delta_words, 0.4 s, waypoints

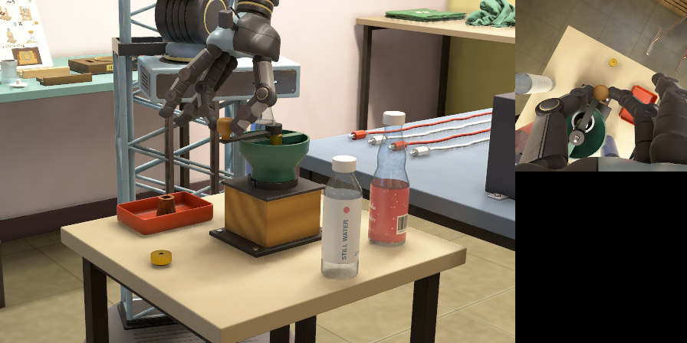R -46 287 1312, -22 89 -39, -89 -2 46, 20, tips 0 -23 175, 30 95 176, 0 20 177, -30 102 174. Camera 1318, 0 27 96, 100 -1 0

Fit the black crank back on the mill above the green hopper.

R up 1 tipaway 0 open 2t500499500i500500500m500501500r500501500
